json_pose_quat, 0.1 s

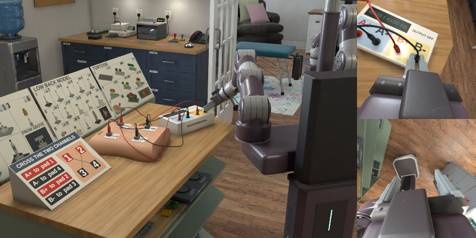R 346 -229 1053, 0 0 -100, 0 -100 0, 94. L 679 167 895, 54 51 -67, 68 -73 0, 12. Base. Camera -1280 807 1600, 91 -23 -35, -24 -97 0
{"right": {"position": [0.346, -0.229, 1.053], "rotation": [0.000, -1.000, 0.000, 0.001], "gripper": 0.094}, "left": {"position": [0.679, 0.167, 0.895], "rotation": [0.149, -0.850, -0.335, -0.378], "gripper": 0.012}, "base": [0.000, 0.000, 0.000]}

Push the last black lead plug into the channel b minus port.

{"right": {"position": [0.345, -0.229, 1.053], "rotation": [0.000, -1.000, 0.000, 0.000]}, "left": {"position": [0.678, 0.167, 0.895], "rotation": [0.150, -0.850, -0.335, -0.378], "gripper": 0.000}}
